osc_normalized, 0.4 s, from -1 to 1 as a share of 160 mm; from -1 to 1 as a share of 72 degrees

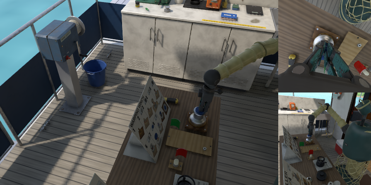R 597 -333 963, 0 1 -100, -14 99 1, 9. Camera 654 686 1960, 24 -70 -68, -95 -32 0

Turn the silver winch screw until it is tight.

[0.026, 0.070, 0.000, 0.005, 0.003, -0.619, 1.00]
